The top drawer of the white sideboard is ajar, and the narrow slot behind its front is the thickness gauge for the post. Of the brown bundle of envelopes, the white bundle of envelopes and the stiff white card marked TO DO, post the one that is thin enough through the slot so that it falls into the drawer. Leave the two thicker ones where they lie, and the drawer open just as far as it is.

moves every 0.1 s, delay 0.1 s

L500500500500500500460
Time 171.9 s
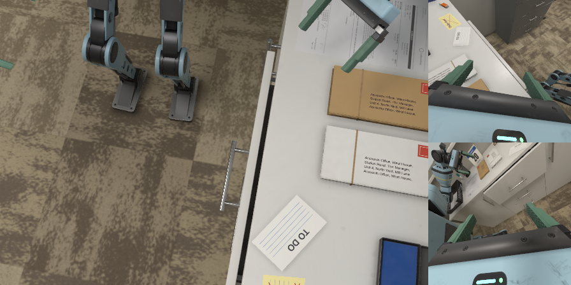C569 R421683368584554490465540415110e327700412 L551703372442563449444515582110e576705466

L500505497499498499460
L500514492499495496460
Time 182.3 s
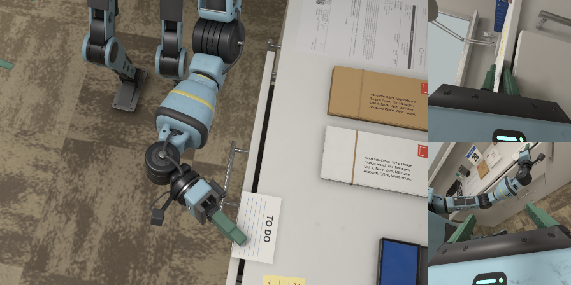C569 R421683368584554491465540415110e327700412 L513737289570500429500600500018e504739400

L500500501500500501497
L500500500500500500497
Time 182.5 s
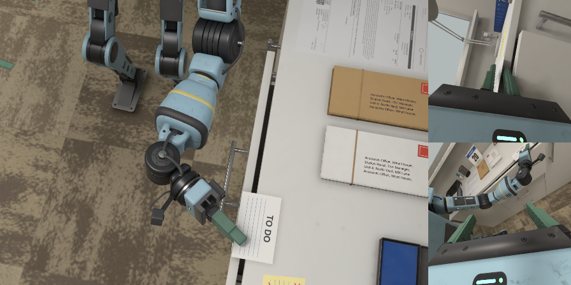C569 R421683368584554491465540415110e327700412 L513737289570500429500600500016e504739400

hold
L500500500500500500497
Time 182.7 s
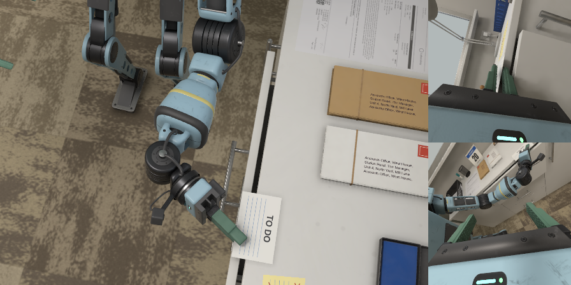C569 R421683368584554491465540415110e327700412 L513737289570500429500600500013e504739400

hold
L500500500500500500497
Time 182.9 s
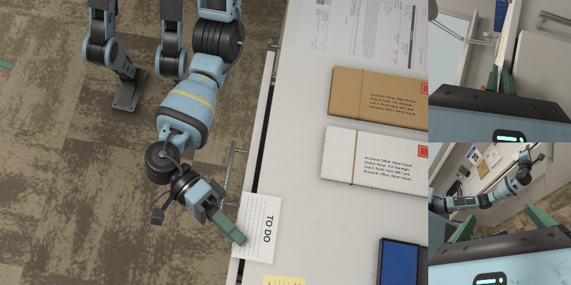C569 R421683368584554491465540415110e327700412 L513737289570500429500600500009e504739400

hold
L500500500500500500497
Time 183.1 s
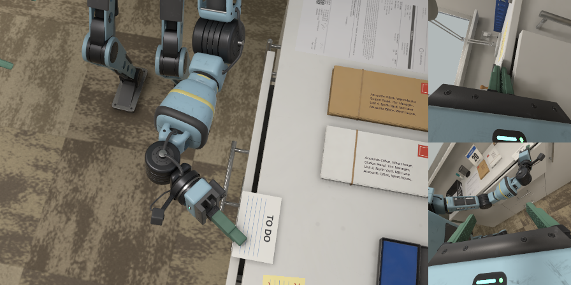C569 R421683368584554491465540415110e327700412 L513737289570500429500600500002e504739400

hold
hold
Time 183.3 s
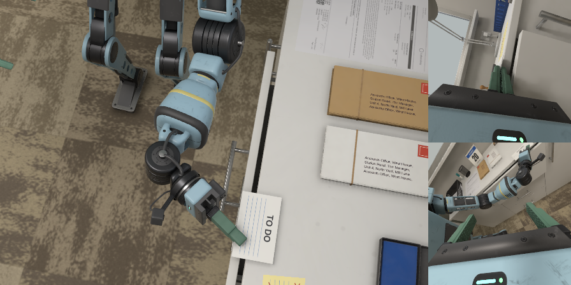C569 R421683368584554491465540415110e327700412 L513737289570500429500600500001e504739400

L499493500501500504506
L498486500501500509500
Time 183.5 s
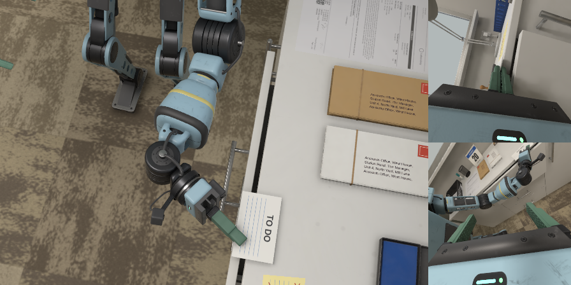C569 R421683368584554491465540415110e327700412 L513737289570500429500600500001e504739400

L497484501502500513500
L496486502503500516500
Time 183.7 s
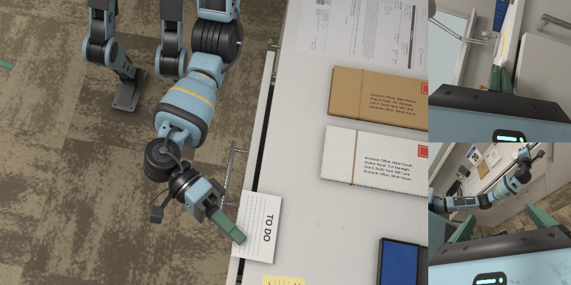C569 R421683368584554491465540415110e327700412 L513734289570505429493600501001e503739400

L494487503504500518500
L492488503504500519500
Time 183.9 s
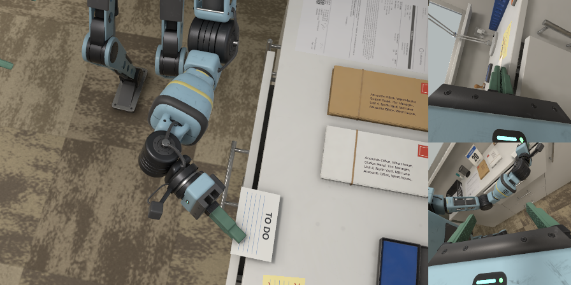C569 R421683368584554491465540415110e327700412 L512730290569515429481598503002e500739400

L492490503503500519500
L493491504503499518500
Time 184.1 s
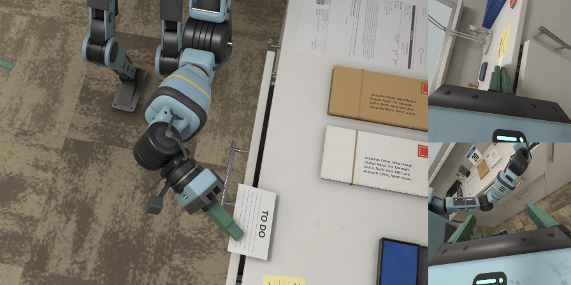C569 R421683368584554491465540415110e327700412 L510728291565527429467594506002e497738399

L494491504504500518500e489493492
L494492504504500518500e490492492
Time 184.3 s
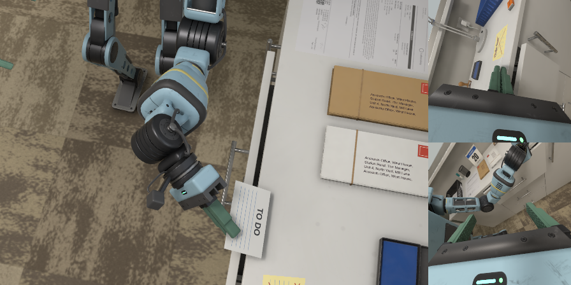C569 R421683368584554491465540415110e327700412 L509726291561538430454588508002e493737398

L495493504503500518500e490492492
L494494503503500519500
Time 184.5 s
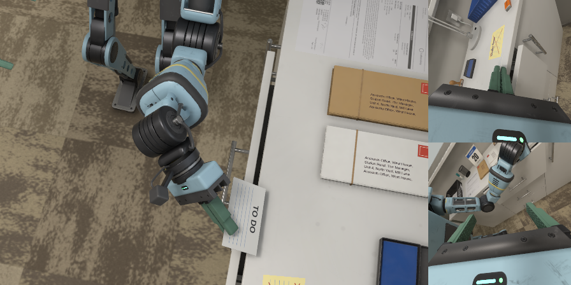C569 R421683368584554491465540415110e327700412 L508724292555548432442581511002e491735396

L496496503504500518500
L496496503504500518500
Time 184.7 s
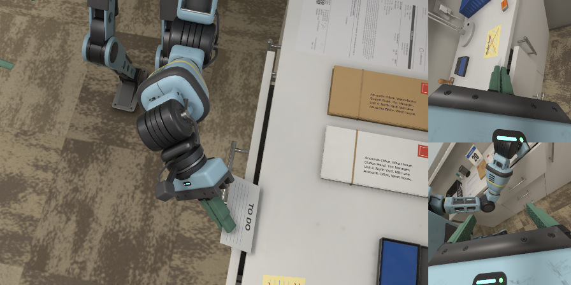C569 R421683368584554491465540415110e327700412 L507723293547557433431572512002e489733394

L499499503504500518500
L500502502503500518500
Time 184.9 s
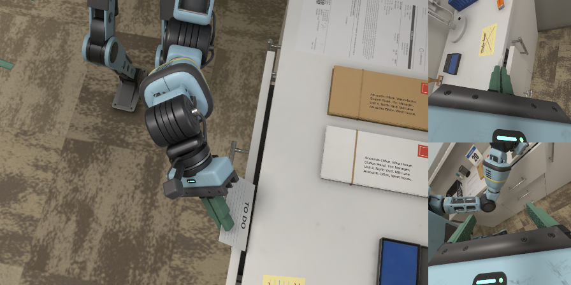C569 R421683368584554491465540415110e327700412 L506722294539565434422561515002e486731392

L501505501502499514500
L502507500502499509500
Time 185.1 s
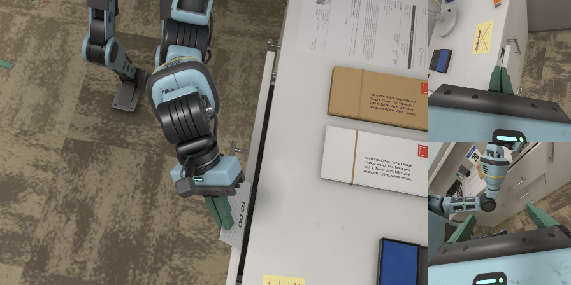C569 R421683368584554491465540415110e327700412 L506722294529571436414549516002e485729391

L502505500501500505500
L501502500
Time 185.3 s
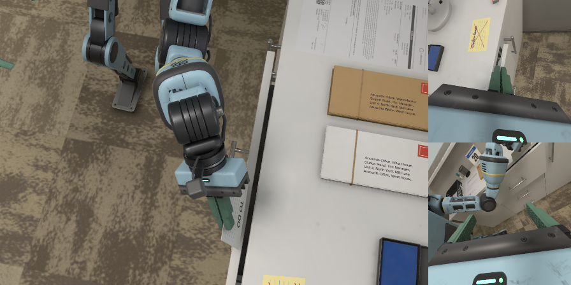C569 R421683368584554491465540415110e327700412 L506724294524574437411542516002e485728390

hold
hold
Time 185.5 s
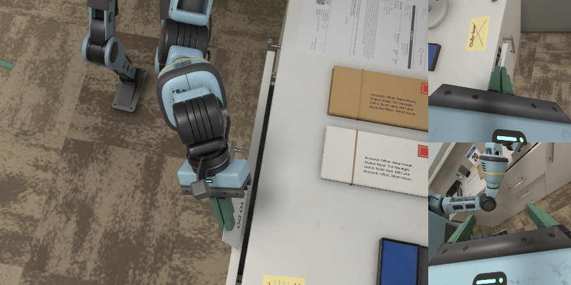C569 R421683368584554491465540415110e327700412 L507724294522575437410541516002e485729390

L502502499501501500500
L505505499
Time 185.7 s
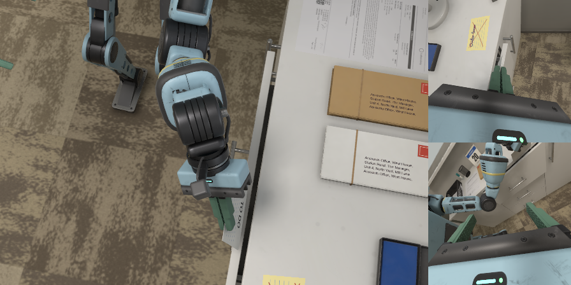C569 R421683368584554491465540415110e327700412 L507724294522575437410541517002e485729390

L507510499
L507516499e508507505
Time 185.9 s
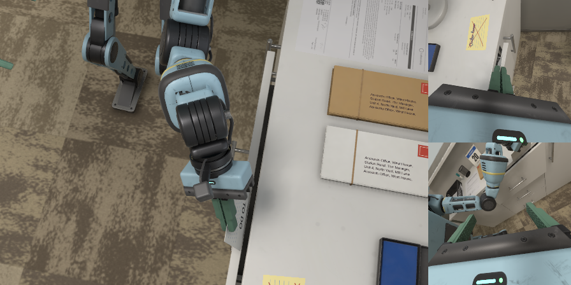C569 R421683368584554491465540415110e327700412 L508726294522575438410541518002e486729390

L508518499
L509518499
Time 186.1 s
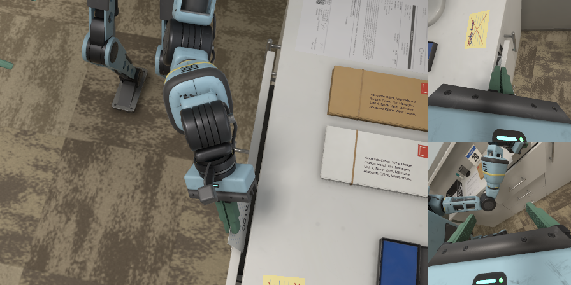C569 R421683368584554491465540415110e327700412 L510730294522575438410541518002e487730391

L506515499
L504511499
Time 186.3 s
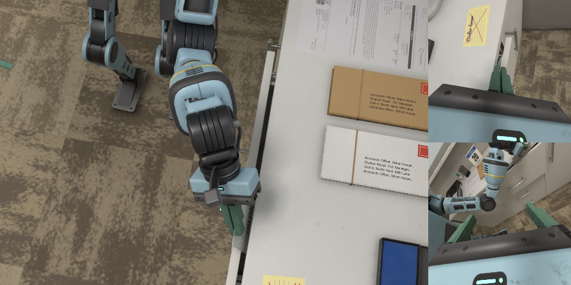C569 R421683368584554491465540415110e327700412 L511734293522575438410541518002e488732392

L503506500
hold
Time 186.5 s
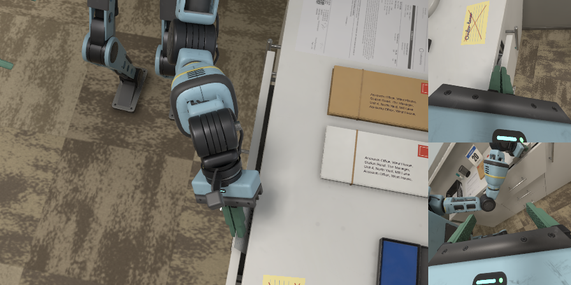C569 R421683368584554491465540415110e327700412 L512736293522575438410541518002e489732393

hold
hold
L500499500500500500512
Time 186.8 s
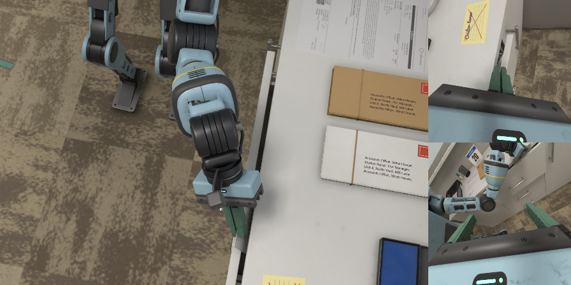C569 R421683368584554491465540415110e327700412 L512736293522575438410541518002e489733394

hold
hold
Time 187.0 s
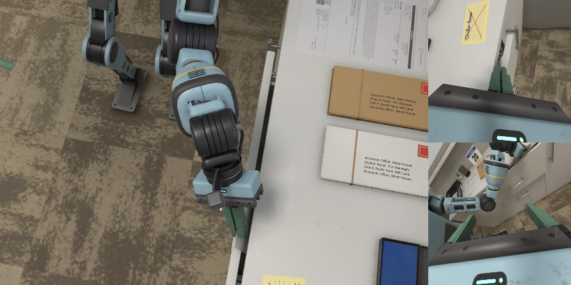C569 R421683368584554491465540415110e327700412 L512736293522575438410541518008e489733393

hold
L499497501500500500540
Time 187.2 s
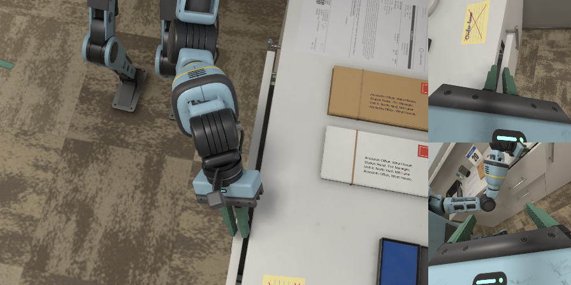C569 R421683368584554491465540415110e327700412 L512736293522575438410541518014e489732393

L497492505500500500540
L492484507500500500532
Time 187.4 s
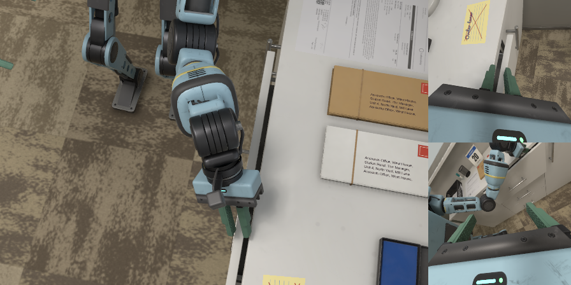C569 R421683368584554491465540415110e327700412 L512735294522575438410541518027e489732393

L486477508
L481471505
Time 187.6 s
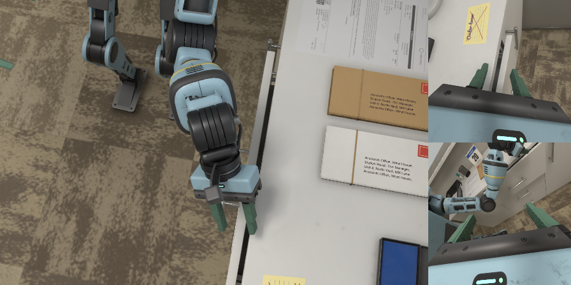C569 R421683368584554491465540415110e327700412 L511732295522575438410541518056e488732393

L478470500e490488490
L480475497
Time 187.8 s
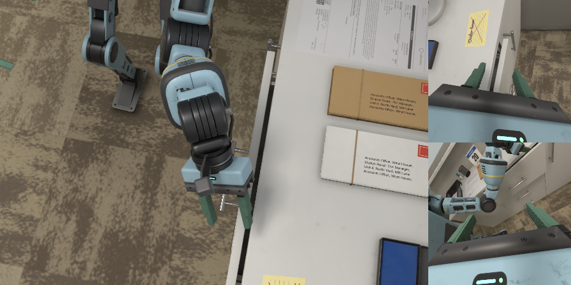C569 R421683368584554491465540415110e327700412 L507726297522575438410541518059e485730392

L486483497
L491490498
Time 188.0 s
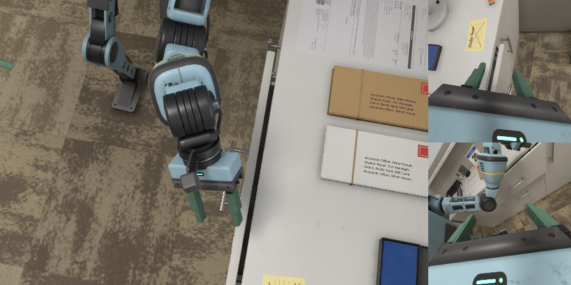C569 R421683368584554491465540415110e327700411 L502720296522575438410541517059e483727389

hold
hold
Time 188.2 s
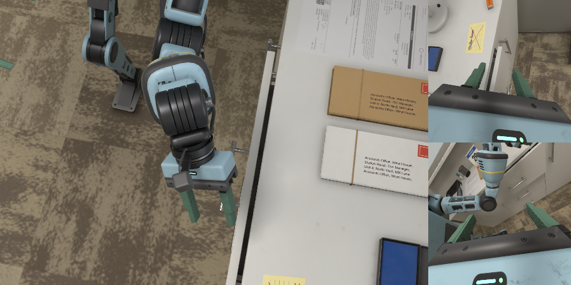C569 R421683368584554491465540415110e327700411 L500717296522575438410541517059e482726388

hold
hold
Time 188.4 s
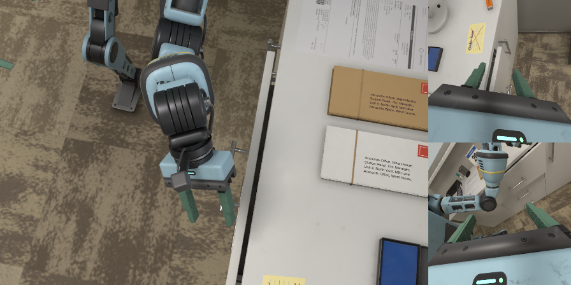C569 R421683368584554491465540415110e327700411 L500717296522575438410541517059e482725388

hold
hold
